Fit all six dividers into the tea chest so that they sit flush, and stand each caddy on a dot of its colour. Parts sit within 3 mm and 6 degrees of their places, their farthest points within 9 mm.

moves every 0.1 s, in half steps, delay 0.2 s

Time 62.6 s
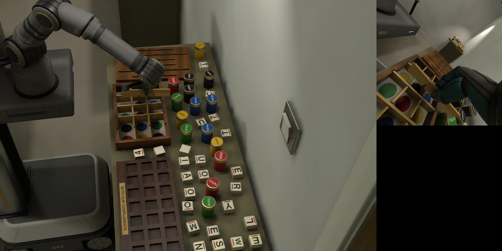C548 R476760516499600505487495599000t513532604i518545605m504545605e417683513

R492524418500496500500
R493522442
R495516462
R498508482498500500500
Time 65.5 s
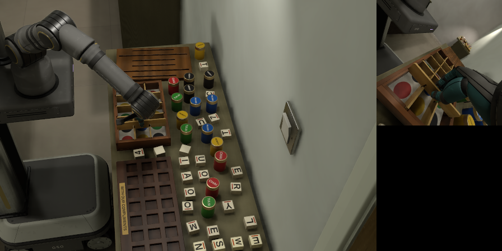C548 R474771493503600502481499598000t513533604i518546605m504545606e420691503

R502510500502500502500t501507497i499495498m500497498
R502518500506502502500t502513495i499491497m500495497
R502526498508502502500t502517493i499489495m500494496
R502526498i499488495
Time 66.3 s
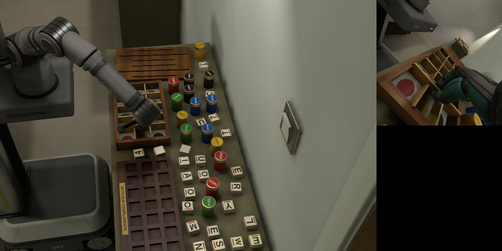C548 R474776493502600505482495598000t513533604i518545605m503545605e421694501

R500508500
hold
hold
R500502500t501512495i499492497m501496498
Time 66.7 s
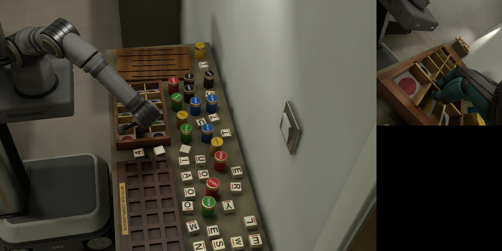C548 R474777493502600505482495598000t513533604i518545605m503545605e422695501

R500500500t500504498i500497499m500499499
R500498500t500499500i500501500m500501500
R500496500t500499500i500501500m500501500
R500488500t500498500i500502500m500502500
R502476502t500498500i500502500m500502500
R508456504500504500500t500497500i500503500m500503500
R516442510500510502500i500503500m500504500
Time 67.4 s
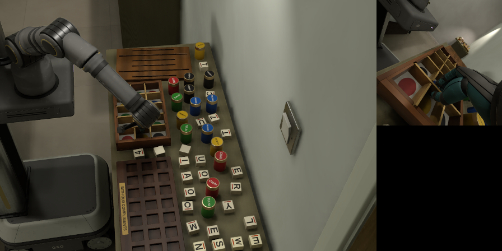C548 R474777493502600505482495598003t513531604i519547605m503547606e422695501

R537440523500520502500t500492501i500508500m500509500
R559452535498528502500t500487501i499513500m500513500
R581470546498534502500t500482501i499517500m500516500
R591486552498536502500t500487500m501513500
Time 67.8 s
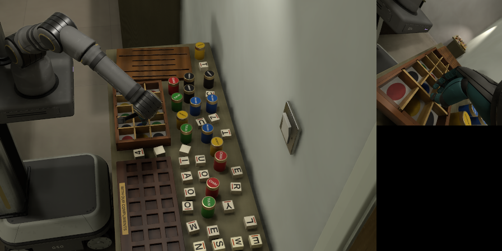C548 R477767494502600505488495599011t513527604i519551605m503552605e420692503

R597498556498538502500m501507500
R599500556496538502500i500503500
R599500556496538502500
R597500556496536500500
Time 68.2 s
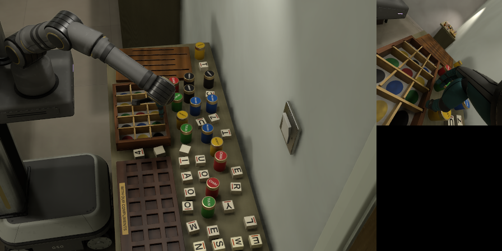C548 R495764505501600503513497599044t513511605i518568605m504568606e427695508

R587502550498536500500
R573506542498532500500
R553508529498524500500
R534510519498516500500
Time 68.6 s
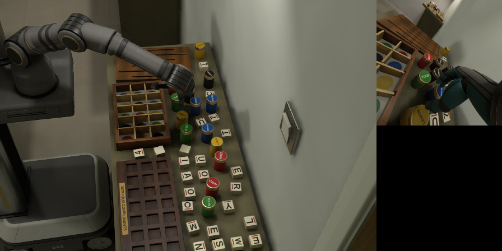C548 R510764514500600500533500594045t513510605i518569605m504568606e432699512

R518506508
hold
hold
hold
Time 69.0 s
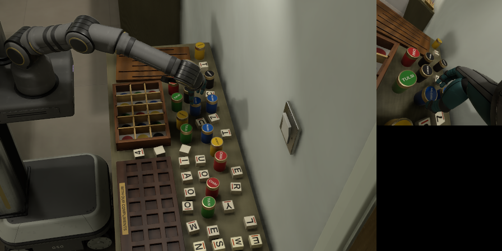C548 R517765518499600500544501590045t513510605i518569605m504568606e435702515

hold
hold
hold
R498500498
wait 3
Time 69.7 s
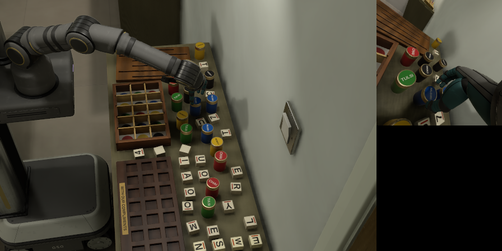C548 R518765518500600499544501590045t513510605i518569605m504568606e435702515

R500512502
R500524502
R500530502502498500500
R500524500t500504500i500497500m500497500
R500516500t500506500i500495500m500495500
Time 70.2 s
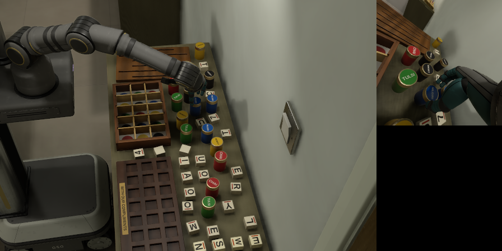C548 R518767518500600499544501590045t513510605i518569605m504568606e436703514

R500508500i500495500m500495500
R500504502t500505500i500495500m500494500
Rt500504500i500495500m500494500
Rt500499500i500499500m500497500
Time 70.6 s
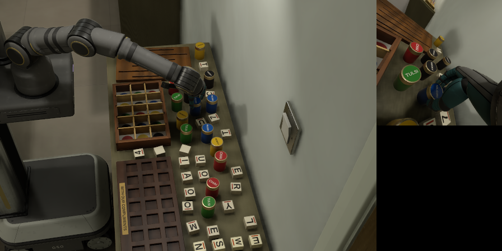C548 R517771518500600500543500590037t513515605i518564605m504564606e436705514

R500498500t500504499i500497499m500499499
R500490498t501510498i500495499m500498499
R500478498t501514498i500493499m500497499
R500454500
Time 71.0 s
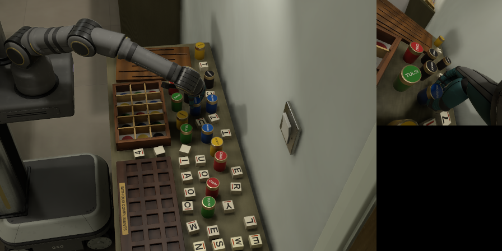C548 R517771518500600500543500590033t513515604i518562605m504561605e436704514

R498434502i499491499m500495499
R488424504i499491498
R472428507500498500500
R444446513
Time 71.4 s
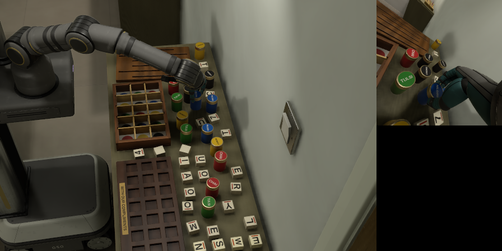C548 R517760519500600500544500590032t513516605i518562606m503561606e434700515

R420464520500496500500
R401482526500496500500e423412524
R395494530500496500500
R391500530500496500500
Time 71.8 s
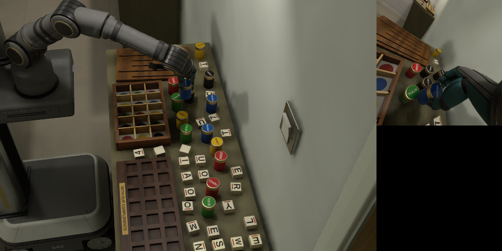C548 R506753521501600500542500591032t513516605i518561605m503561606e427690516

R389500529500496502500t500513497
R389500527500496502500
R391500530500496502500
R391506528502496502500
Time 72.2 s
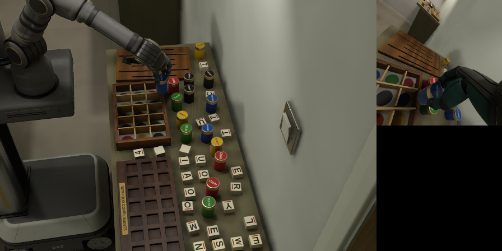C548 R484753527501600500540500592032t513516605i518562605m503561606e408674523

R393510528502496502500
R403518524502496502500
R419522522500496502500
R442522517500496502500
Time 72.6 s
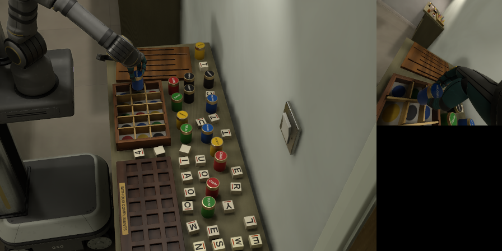C548 R466754531501600500538500592032t513516604i518561605m503561606e397669529

R464516509
R482508504
hold
hold
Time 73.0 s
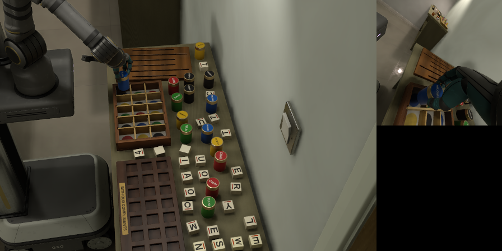C548 R455758534500600500536500593032t513516604i518561605m503561606e389667533

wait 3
R502500500
R504500500
hold
hold
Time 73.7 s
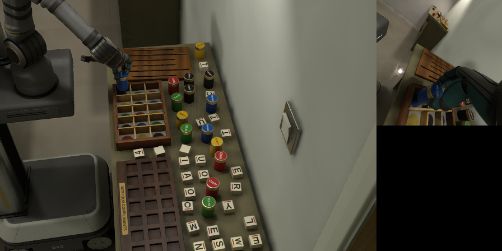C548 R455758534500600500536500593032t513516604i518561605m503561606e389667533

hold
R500516500
R500532500
R500544500
R500544498
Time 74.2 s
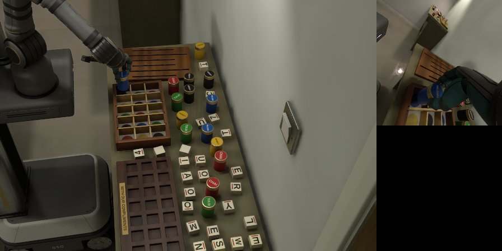C548 R455759534500600500536500593032t513516604i518561605m503561606e391667532

R500540498
R500532500t501510498i500494499m500497499
R500520500t500503500i500498500m500499500
Rt500499500i500501500m500501500
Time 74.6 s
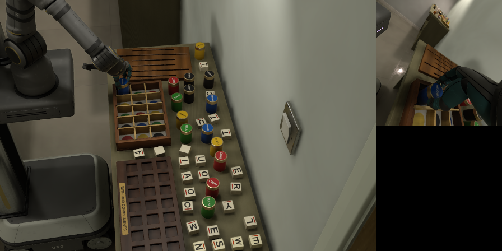C548 R455767534500600500536500593032t513516604i518561605m503561606e394668530

Rt500499500i500501500m500501500
Rt500498500i500502500m500502500
R502492500t500498500i500502500m500503500
R504480500t500495500i500505500m500507500
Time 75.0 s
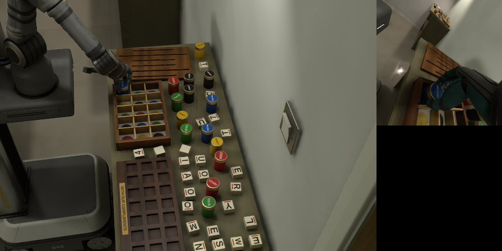C548 R455769534500600500536500593036t513514605i518563605m503562606e396669529

R512466508t500496500
R524460519500504500500
R545470539500506500500m500501500
R567482556500508500500
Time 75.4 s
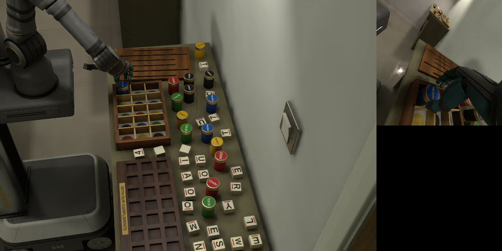C548 R456765535500600500536500593045t512510605i518568605m503569606e394668530

R582494570500508500500
R588498574500510500500
R590500576500510498500
R590500576502510498500
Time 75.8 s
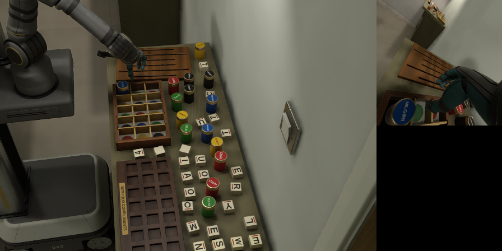C548 R468762546500600500541500591046t512510605i518568605m503569606e397669531

R592500578502510498500
R592500578500510500500
R592500578500510500500
R590500578500508498500
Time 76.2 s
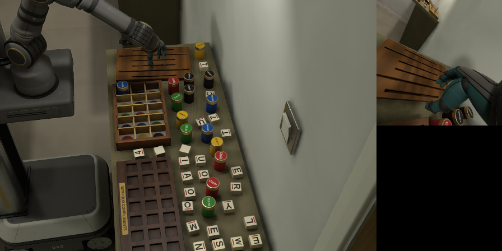C548 R485762560500600500546500589046t512510605i518568605m503569606e408673530

R590500576500510498500
R592500576500510498500
R592500576500510498500
R590502574500510498500
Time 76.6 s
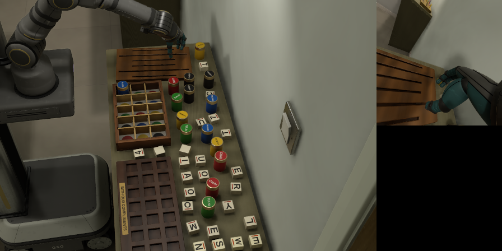C548 R504762576499600500552501585046t512510605i518568605m503569606e424682536

R581508566500508498500
R569514556500508498500
R549516541500506498500
R531514525
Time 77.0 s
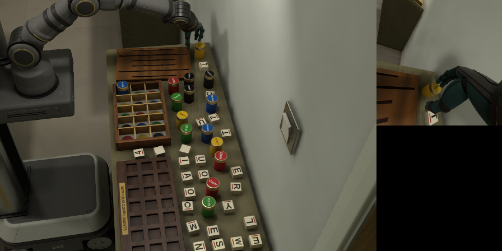C548 R518763589500600500557500582046t512510605i518568605m503569606e434694545

R516508512
hold
hold
hold
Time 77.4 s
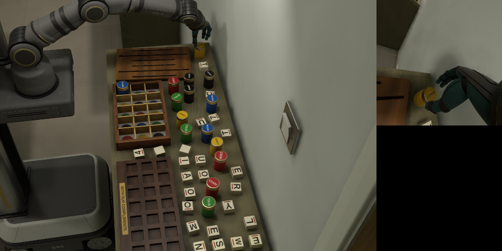C548 R523765593500600500558500581046t512510605i518568605m503569606e437699548

hold
hold
R500498498
R498498498
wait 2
R500498498
hold
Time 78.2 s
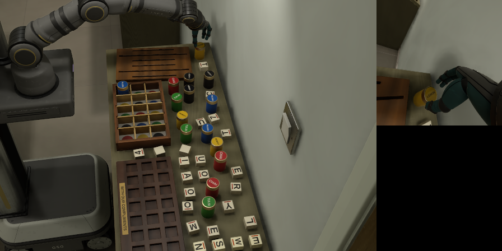C548 R522765593500600500558500581046t512510605i518568605m503569606e437699548

hold
R502514498500502500500
R502526498
R502532498502502502500
R502526498t500503500i500497500m500497500
R502518498t500505500i500495500m500494500
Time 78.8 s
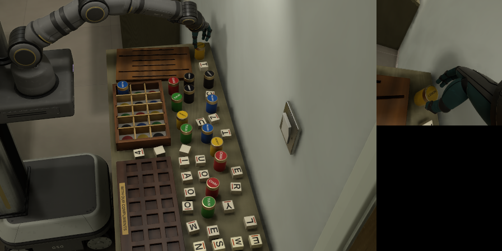C548 R523767593500600500559500581046t512510605i518568605m503569606e437700548

R500510498t500505500i500495500
Rt500505500i500495500m500494500
Rt500504500i500495500m500494500
Rt500499500i500499500m500494500
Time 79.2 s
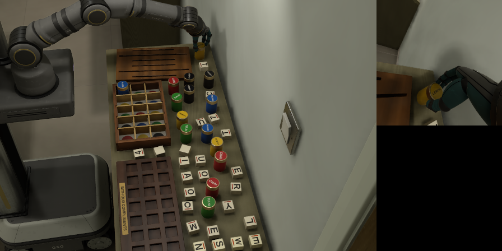C548 R523771593500600500559500581038t513513605i518564605m503564606e438702547

R500498498t500501500i500499500m500499500
R500490498t501507499i500496499m500499499
R500478498t501513498i500493499m500498499
R498454498t501514497i499492498m500496498
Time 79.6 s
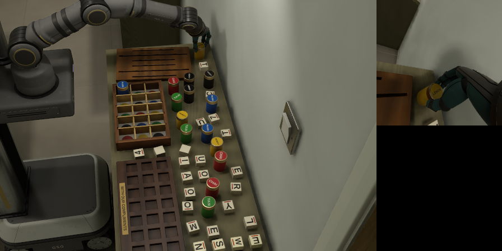C548 R523771593500600500559500581035t513513605i518562606m503560606e438701547

R492434492500502500500
R479422476500504500500i499490498m501494498
R461426457500506500500t500513498
R441444437500508500500
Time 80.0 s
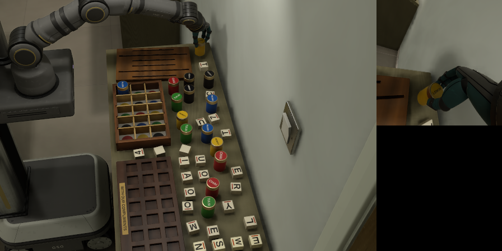C548 R522762592500600500559500580032t513516604i517561605m503560605e435696547

R428464424500508500500
R420482416500508500500
R418494414500508502500
R418500412500508502500
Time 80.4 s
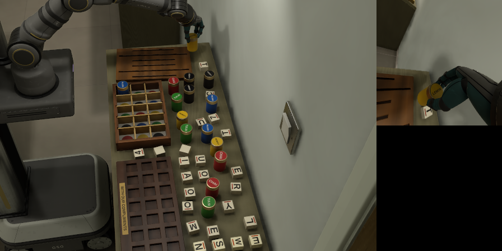C548 R513753582500600501563499578032t512515605i518561605m504559605e426684541

R418500414500508502500
R418500414498508502500
R418500414498508502500
R420500412500508502500
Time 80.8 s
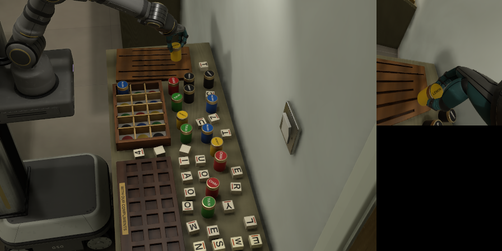C548 R498753566500600501567499574032t512515605i518560605m504559605e412674535

R420500412500508502500
R420500414500508502500
R418500414500508500500
R418500414500508500500
